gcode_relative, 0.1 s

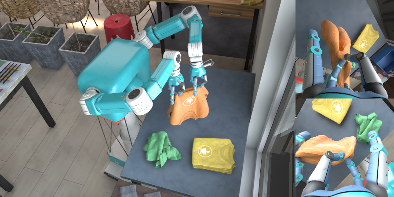R 393 5 291, 18 -16 -97, -98 -9 -17, 0, tips 0 -7 121, 75 0 122, 0 6 118, -76 0 122. L 472 103 290, 18 -17 -97, 98 14 16, 0, tips 0 7 120, 83 0 119, 0 -5 119, -75 0 122. Base. Camera 844 -873 1369, -40 54 -74, 87 48 -12

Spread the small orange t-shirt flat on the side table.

T1 G91 G1 X0.4 Y-0.2 Z0.1
M100 (base) -1.4 -0.6 0.5
